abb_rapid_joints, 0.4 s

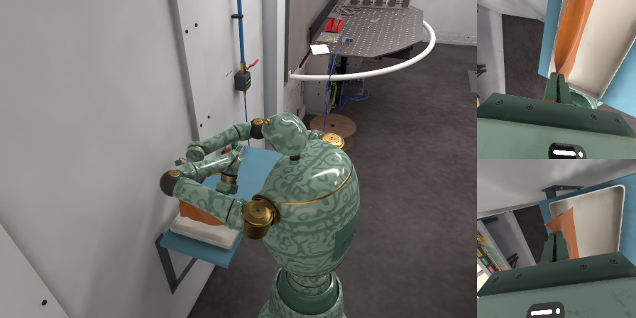R joints 106 -10 -101 59 -81 67 -152, 514 200 951, -6 50 -87, 26 -83 -49, 3. L joints 115 21 -104 124 -123 130 -110, 350 149 951, -5 48 -87, 26 -84 -48, 3. Torso joints 261. Base. Camera -419 832 2017, 54 -57 -62, -76 -65 -6
T_ROB_R: MoveAbsJ [106.4,-10.2,-100.7,58.6,-81.0,67.0,-152.4], vmax, fine, tool0;
T_ROB_R: g_MoveTo 2.9;
T_ROB_L: MoveAbsJ [114.8,21.2,-104.4,124.1,-122.7,129.6,-110.2], vmax, fine, tool0;
T_ROB_L: g_MoveTo 3.1;
Set_torso [260.5];
Set_base [0.0,0.0,0.0];

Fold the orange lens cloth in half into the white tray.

T_ROB_R: MoveAbsJ [102.7,-17.9,-101.1,50.6,-81.7,64.9,-152.3], vmax, fine, tool0;
T_ROB_R: g_MoveTo 0.1;
T_ROB_L: MoveAbsJ [113.7,27.9,-109.4,130.7,-126.0,127.0,-108.6], vmax, fine, tool0;
T_ROB_L: g_MoveTo 0.0;
